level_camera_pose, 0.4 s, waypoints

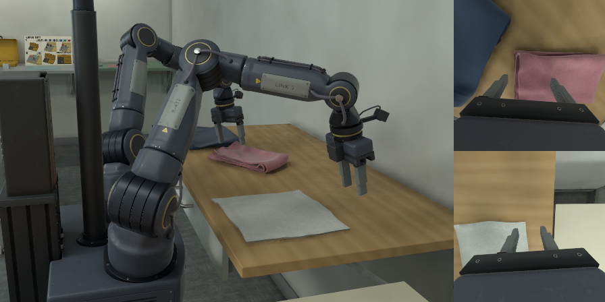R 298 362 991, 24 97 9, 37 0 -93, 45. L 29 427 1593, 20 98 1, 73 -14 -67, 90. Base. Camera 1354, 1 28 96, 100 -3 0
R575591498524597509537500407045 L507607648520598501573486433090 B500500500

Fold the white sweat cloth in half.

L519593643504600507586500449090
